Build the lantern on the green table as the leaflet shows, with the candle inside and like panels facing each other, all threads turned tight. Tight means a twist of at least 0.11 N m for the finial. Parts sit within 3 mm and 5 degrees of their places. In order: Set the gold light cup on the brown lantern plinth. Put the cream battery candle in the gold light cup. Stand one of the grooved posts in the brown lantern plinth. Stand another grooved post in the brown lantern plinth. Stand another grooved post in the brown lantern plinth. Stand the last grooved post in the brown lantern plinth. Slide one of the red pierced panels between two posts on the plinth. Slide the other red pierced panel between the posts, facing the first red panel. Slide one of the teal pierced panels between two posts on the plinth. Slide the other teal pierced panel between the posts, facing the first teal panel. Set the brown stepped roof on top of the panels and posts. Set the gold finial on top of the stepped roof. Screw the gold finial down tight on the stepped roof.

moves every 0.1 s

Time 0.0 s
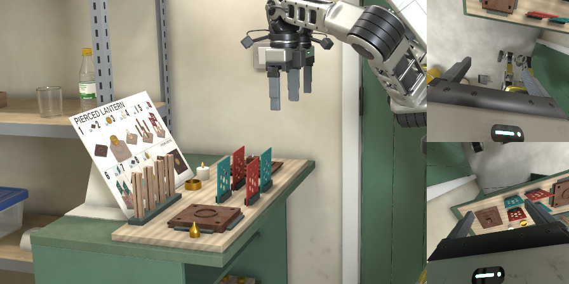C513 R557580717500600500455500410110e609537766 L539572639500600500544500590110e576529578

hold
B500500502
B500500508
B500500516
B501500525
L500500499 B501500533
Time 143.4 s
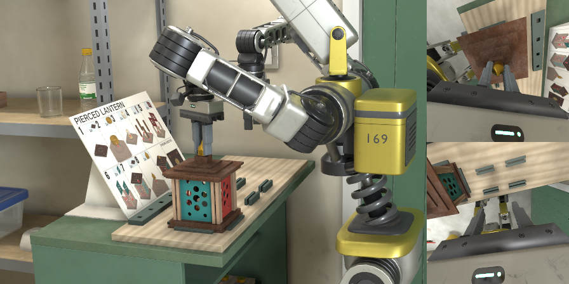C513 R523595694500600500538500593059e564538754 L491602652500600500445500584024e483534582

L500500500500555500500
L500500500500556500500
L500500500500556500500e493512500
L500500500500556500500
L500500500500556500500
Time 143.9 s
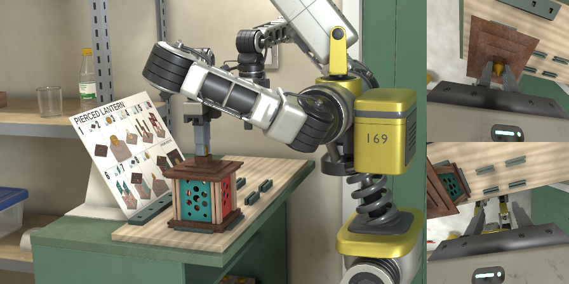C513 R523595694500600500538500593059e564538754 L491602652500600500544500590024e479541581

L500500500500556500500e495511501
L500500500500556500500
L500500500500556500500
L500500500500556500500e496510501
L500500500500556500500
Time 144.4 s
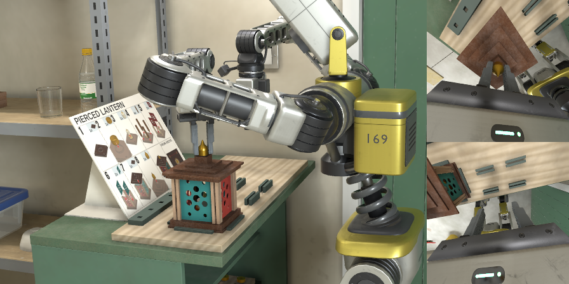C513 R523595694500600500538500593059e564538754 L491602652500600500600500509024e476547582

L500500500500556500500
L500500500500556500500e496510501
L500500500500556500500
L500500500500557501500
L500500500500556501500e497509502
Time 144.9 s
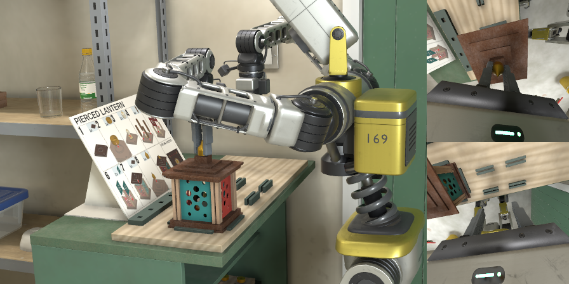C513 R523595694500600500538500593059e564538754 L491602652500600500558500419024e474553583

L500500500500556500500
L500500500500556500500e498507502
L500500500500556500500
L500500500500556500500
L500500500500556500500e498508502
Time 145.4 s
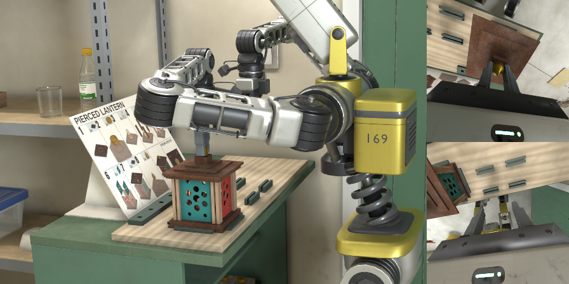C513 R523595694500600500538500593059e564538754 L491602652500600500460500408024e472558584

L500500500500556500500
L500500500500556500500
L500500500500557500500e498509502
L500500500500557500500
L501500500500555500500e499505502
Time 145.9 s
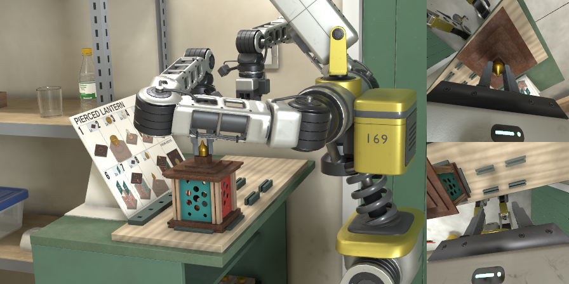C513 R523595694500600500538500593059e564538754 L491602652500600500401500488024e471563585

L500500500500537500500
L500500500500515500500
L500500500500503500500
hold
L500500500500500500510
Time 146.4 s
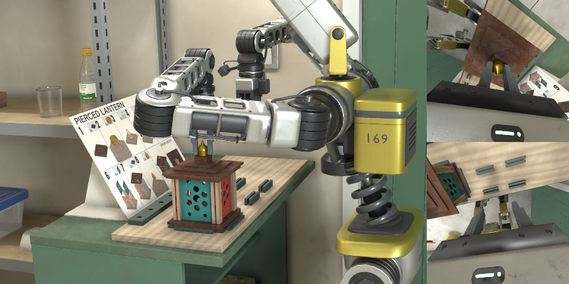C513 R523595694500600500538500593059e564538754 L491602652500600500401500511026e471563585

hold
L500500500500499500500
L500500500500483500500
L500500500500463500500
L500500500500452500500
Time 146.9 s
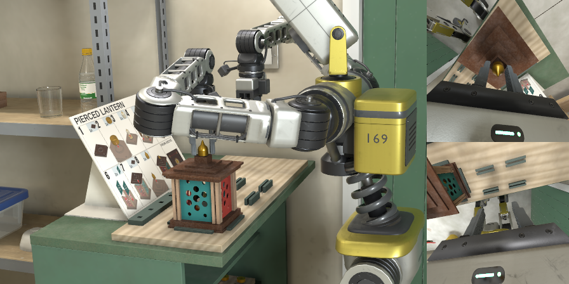C513 R523595694500600500538500593059e564538754 L491602652500600500403500476034e471563585

L500500500500450500500e502491498
L500500500500449500500
L500500500500449500500
L500500500500449500500
L500500500500449500500e502491497
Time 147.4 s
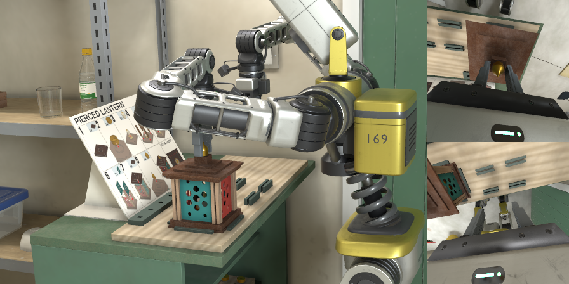C513 R523595694500600500538500593059e564538754 L491602652500600500453500412034e472559584

L500500500500449500500
L500500500500450500500
L500500500500450500500e503490498
L500500499500449500500
L500499500500449500500
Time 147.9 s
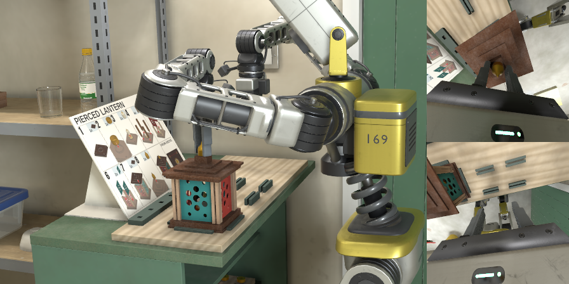C513 R523595694500600500538500593059e564538754 L491602652500600500552500414034e473554583

L500500500500449500500
L500500500500449500500e503490498
L501500500500451500500
L500500500500466500500
hold
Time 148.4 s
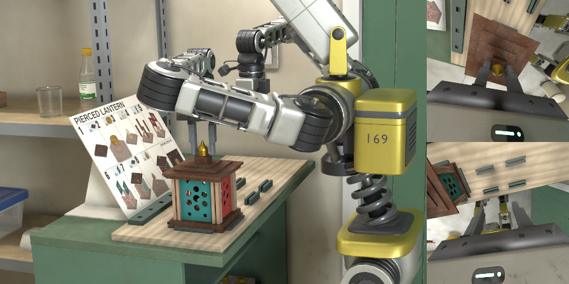C513 R523595694500600500538500593059e564538754 L491602652500600500597500475034e475550582

hold
L500500500500500500467
hold
hold
hold
L500500500500502500500
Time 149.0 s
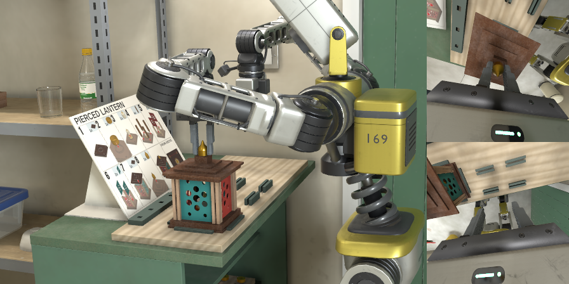C513 R523595694500600500538500593059e564538754 L491602652500600500597500475024e475550582

L500500500500518500500
L500500500500538500500e498505500
L500500500500549500500
L500500500500552500500
L500500500500553500500e498508502
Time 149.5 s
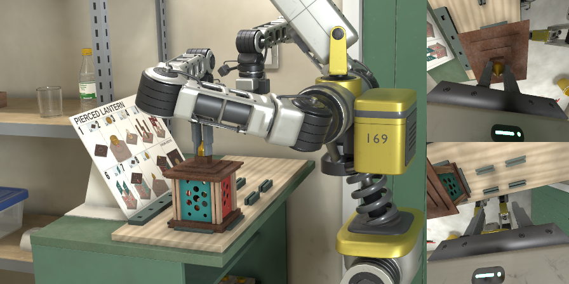C513 R523595694500600500538500593059e564538754 L491602652500600500561500421024e473554583

L500500500500552500500
L500500500500536500500
hold
hold
L500500500500500500500
hold
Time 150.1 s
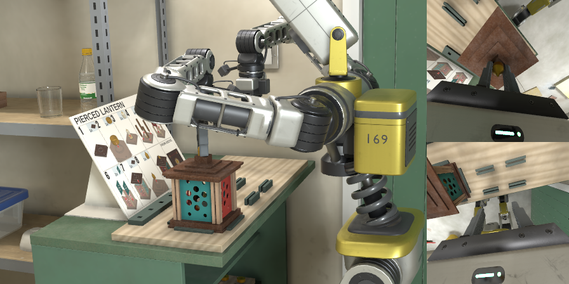C513 R523595694500600500538500593059e564538754 L491602652500600500515500401024e473556583

L500500500500501500500
L500500500500509500500
L500500500500520500500
L500500500500527500500
L500500500500528500500e499503500
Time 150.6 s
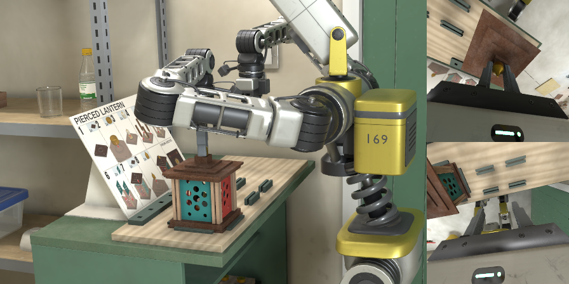C513 R523595694500600500538500593059e564538754 L491602652500600500484500401024e472557583

L500500500500528500500
L500500500500528500500
L500500500500529500500
L500500500500528500500
L500500500500521500500e500500501
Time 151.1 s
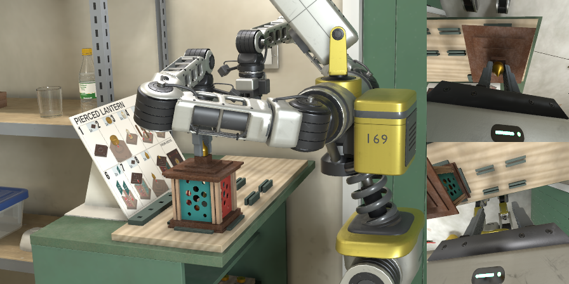C513 R523595694500600500538500593059e564538754 L491602652500600500439500421024e472560584

L500500500500512500500
L500500500500506500500
L501500500500505500500
L500500500500500500500
hold
